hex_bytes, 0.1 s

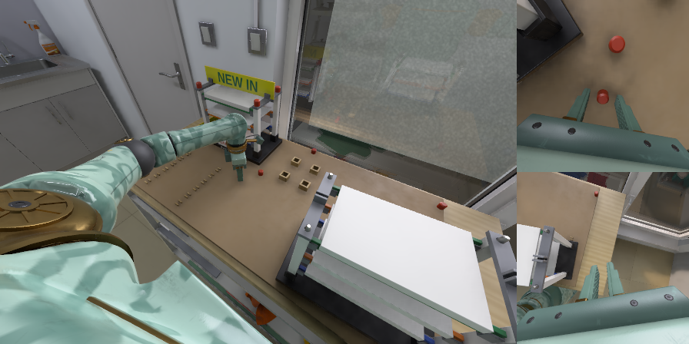R 486 209 6, 23 91 35, 97 -19 -15, 15. L -73 526 519, 0 100 -1, 19 0 -98, 45. Base. Head 34 45. Camera 559, 0 71 71, 100 0 0

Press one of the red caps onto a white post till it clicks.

800800800800800800DBF804804814800800800968800800800800800
